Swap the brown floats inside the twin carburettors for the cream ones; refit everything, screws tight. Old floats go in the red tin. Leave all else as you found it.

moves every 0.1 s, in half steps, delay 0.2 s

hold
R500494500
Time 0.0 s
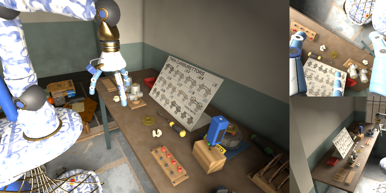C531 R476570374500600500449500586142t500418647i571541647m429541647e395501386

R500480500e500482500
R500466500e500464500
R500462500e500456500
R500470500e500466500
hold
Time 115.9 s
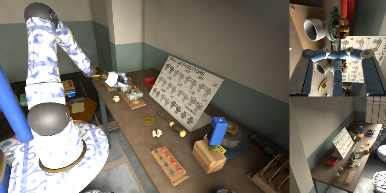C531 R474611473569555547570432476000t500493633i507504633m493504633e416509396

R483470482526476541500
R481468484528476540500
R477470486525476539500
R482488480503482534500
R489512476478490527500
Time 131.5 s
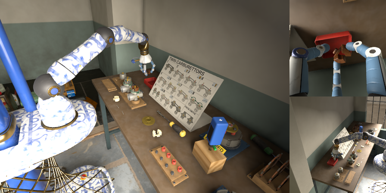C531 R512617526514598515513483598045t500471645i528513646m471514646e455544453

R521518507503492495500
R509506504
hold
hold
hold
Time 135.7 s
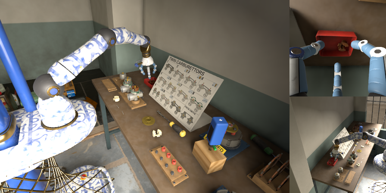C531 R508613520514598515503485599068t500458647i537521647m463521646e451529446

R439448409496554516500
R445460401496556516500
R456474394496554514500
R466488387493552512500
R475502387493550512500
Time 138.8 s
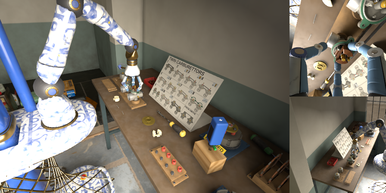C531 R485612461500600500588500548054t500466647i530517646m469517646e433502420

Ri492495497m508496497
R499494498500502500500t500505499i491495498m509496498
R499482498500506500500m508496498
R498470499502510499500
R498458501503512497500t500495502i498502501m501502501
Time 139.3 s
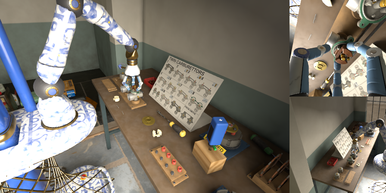C531 R485611461500600500589500546044t500474645i529514646m472514646e432501419

R501456512503518497500m502503501
R507460531503522497500i498504501
R513468561505528496500i497502500m503501500
R517478591507534496500t500499500i497501499m504500499
R522486608509536495500i496500499
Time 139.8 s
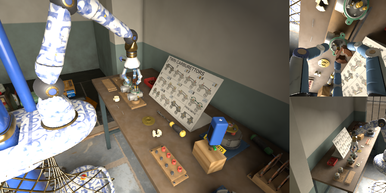C531 R487600468503600504596496529050t500469647i529517648m470517647e429500419

R526494615511538495500m505499499
R536504615513540496500i496499498
R547518609515542496500i495499498m505499499
R559534600515544496500
R567546591515542496500i495499499
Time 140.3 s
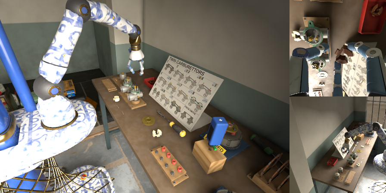C531 R496600498509599511599492491050t500468647i529517647m471517647e437510436

R574556581516540498500m506498499
R576560572516538498500i494498499
R571556561514534498500m506498498
R558548550512528499500m507498498
R541536536510520497500
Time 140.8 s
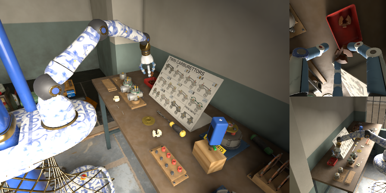C531 R514614520515597518589494455049t500468647i529516647m471516647e449534452

R529522523508512498500i493499498
R516512512506506498500
Ri492499498m507499498
R502500499
Rm508499498
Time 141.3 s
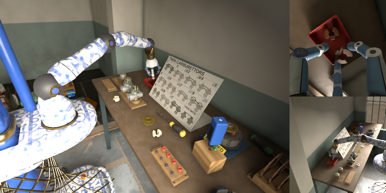C531 R521620526518596521584497445049t500468647i529516647m471516647e453545456

hold
Ri492499499
R500498500500502500500
R502500499501510502500i491499498
R504502501503518503500i491499498m509499498
R506504500508530506500
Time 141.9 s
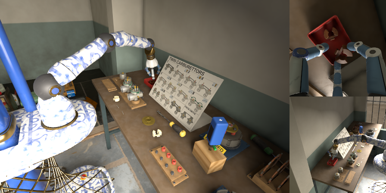C531 R521620526518596521583497444049t500468647i529516647m472516647e453545456

R506504500510542507500i491499498
R508506500511552509500i490499498
R509508502511556511500
R511508501511556511500m510499497
R509506502513556511500i490499497
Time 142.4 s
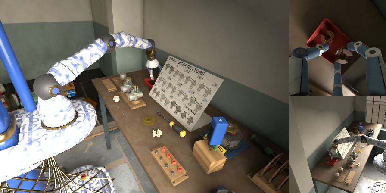C531 R523621526519596522557507418048t500468647i528516647m472516647e453547457

R509506502513554511500
R508508500511552511500
R506510500511540509500
R504514501508526506500i489500497m511499498
R504524499502514501500
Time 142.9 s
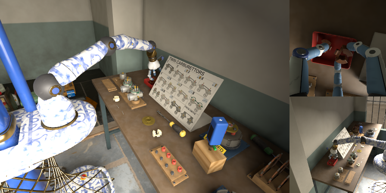C531 R525624526520595523509521403048t500468647i528515647m472516646e453550458

R504534499
R500534500500500500500m512498497
R500528500
R500516500
Rm513497497
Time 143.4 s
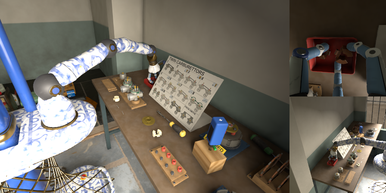C531 R526631526520595523499524403049t500468647i528516647m471517647e454553459

hold
Ri489499497m513497496
hold
Rt500497500i491500497m510499496
Rt500491500i497504498m504502497
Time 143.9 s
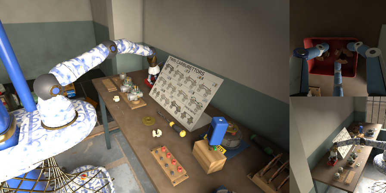C531 R526632526520595523500524403048t500468647i528516647m472516647e454553459

R500498500t500490500i499505498m501504498
Ri500505499m500504499
Ri501503499m499504500
Ri502502500m497503500
Ri503501500m496502500
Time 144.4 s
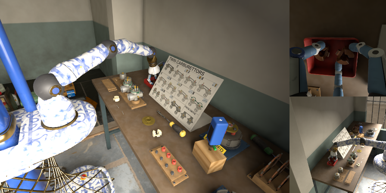C531 R526632527520595523500524403060t500458647i530522646m471520645e454553459

R499496498i504500501m495501501
R497490497i504499501m495501501
R495476495i503498501m496500501
R494464493m497499501
R497452497500498500500
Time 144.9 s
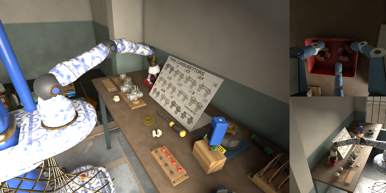C531 R526631526520595523500524403067t500458647i535522646m466522646e453551459

R497446497498494501500
R483440482493478496500
R463434463490460493500
R448424446485446492500
R441418436483440490500
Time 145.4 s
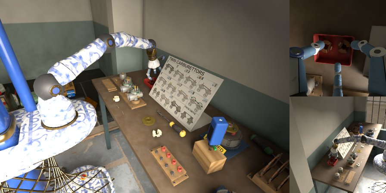C531 R523617523520595523512521403068t500458647i536521647m463521647e449537455

R438420428483438490500
R442424419481436493500
R452436410482438495500
R460448401484440494500
R469460397484436494500
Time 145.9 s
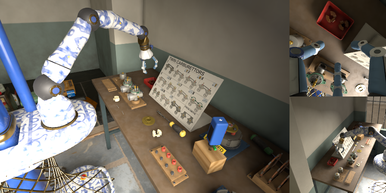C531 R507596504517597519564504423068t500458647i536521647m463521647e436511437

R475470395482430495500
R482480391482428495500
R487486385484428494500
R491490380484428496500
R495494377485430498500
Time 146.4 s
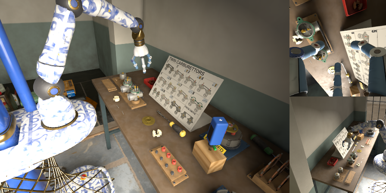C531 R500587475513598515597490477068t500458647i536521647m463521647e428499418

R499502376487430497500
R501506375487430497500
R504512379487428497500
R510520385487426497500
R515526390487428499500
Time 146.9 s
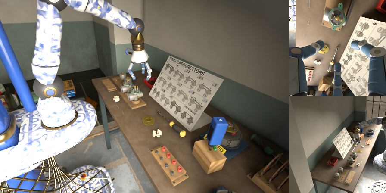C531 R499587442509599511589487543068t500458647i536521647m463521647e422495405

R520534395488432501500
R528546399490434501500
R535558403491434498500
R544570411491434498500
R551578421492434500500
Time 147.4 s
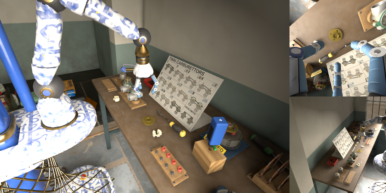C531 R504596413504600506544493590068t500458647i536521647m463521647e431497401

R554584433492436502500
R552582440494440500500
R544568450494448500500
R535554461496460499500
R524536475498474499500
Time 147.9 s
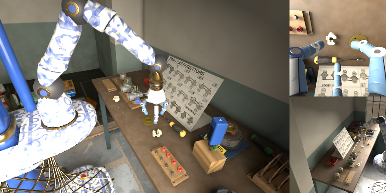C531 R517618393500600502486498599068t500458647i536521647m463521647e452508396

R515520486498484499500
R507508494
R502502499500498500500
hold
hold
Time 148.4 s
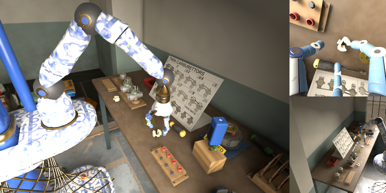C531 R522625388500600500468500595068t500458647i536521647m463521647e457512393

R496512501
R494524502500502500500
R494530500
R494532500500502500500
R494530502
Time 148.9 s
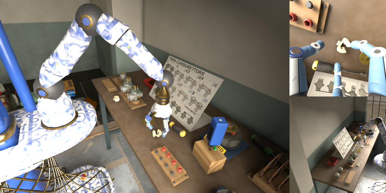C531 R521628388500600500469500595068t500458647i536521647m463521647e458513393

R496528501
R500524500
R500522500
hold
R500502500
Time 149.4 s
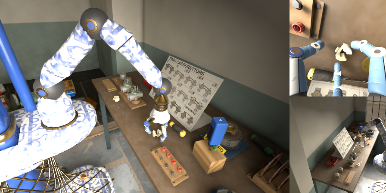C531 R520636388500600500470500595068t500458647i536521647m463521647e462516393

R500500500
hold
Rt500503500i498499500m503499500
Rt500508500i493496500m508496500
Rt500502500i498499500m503499500
Rt500505499i493496498m507496498
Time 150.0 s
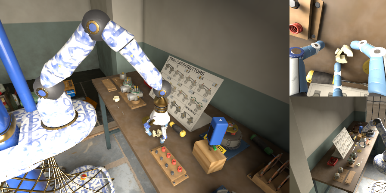C531 R520637388500600500470500595062t500461647i534520647m466520647e462517393

Rt500504500i497498500m503498500
Ri496498500m504497500
Rt500499500i500500501m500500501
Rt500502499i496498499m504498499
Rt500505498i492496497m508496497
